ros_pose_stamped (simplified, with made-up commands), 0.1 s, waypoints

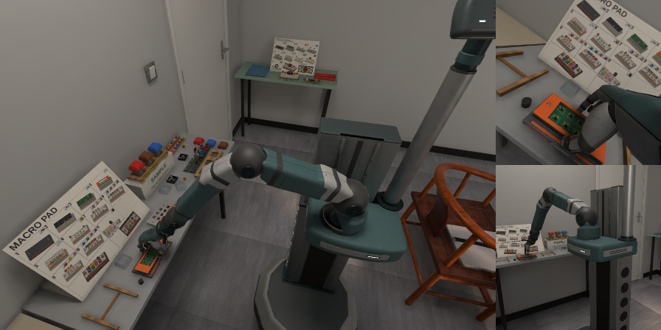R 232 -661 780, 19 -2 -98, -2 -100 2, 34, tips 16 13 124, 15 80 125, 6 45 64. Base. Camera 653 -178 1691, -73 -18 -65, -24 97 1
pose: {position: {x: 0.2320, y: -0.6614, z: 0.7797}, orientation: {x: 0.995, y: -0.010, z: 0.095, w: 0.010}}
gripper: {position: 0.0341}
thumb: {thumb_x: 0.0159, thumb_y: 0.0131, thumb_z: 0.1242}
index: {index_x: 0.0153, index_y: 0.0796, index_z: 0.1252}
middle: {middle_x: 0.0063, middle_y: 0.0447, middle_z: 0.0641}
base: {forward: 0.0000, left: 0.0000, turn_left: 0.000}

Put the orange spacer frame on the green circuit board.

pose: {position: {x: 0.2321, y: -0.6612, z: 0.7801}, orientation: {x: 0.995, y: -0.008, z: 0.096, w: 0.010}}
gripper: {position: 0.0357}
thumb: {thumb_x: 0.0158, thumb_y: 0.0109, thumb_z: 0.1242}
index: {index_x: 0.0152, index_y: 0.0819, index_z: 0.1253}
middle: {middle_x: 0.0063, middle_y: 0.0437, middle_z: 0.0649}
base: {forward: -0.0001, left: 0.0000, turn_left: 0.000}
